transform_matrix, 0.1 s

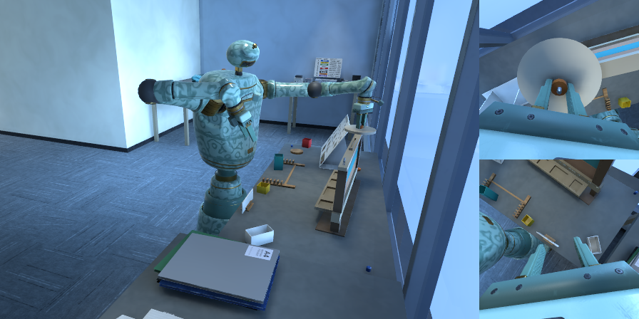R 326 -332 382, 25 40 -88, 84 -54 -1, 56. L 626 337 325, 0 0 -100, -40 -92 0, 28. Base. Camera 915 -1426 744, -47 81 -35, 86 51 2
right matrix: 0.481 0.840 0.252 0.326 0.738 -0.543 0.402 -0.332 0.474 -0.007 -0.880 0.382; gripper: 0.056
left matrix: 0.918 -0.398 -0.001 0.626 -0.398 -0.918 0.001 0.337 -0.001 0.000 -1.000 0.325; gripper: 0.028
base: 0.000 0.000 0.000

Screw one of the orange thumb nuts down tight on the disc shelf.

right matrix: 0.480 0.840 0.253 0.326 0.738 -0.543 0.402 -0.332 0.474 -0.007 -0.880 0.382
left matrix: 0.630 -0.776 -0.001 0.627 -0.776 -0.630 0.001 0.336 -0.002 0.000 -1.000 0.325; gripper: 0.000
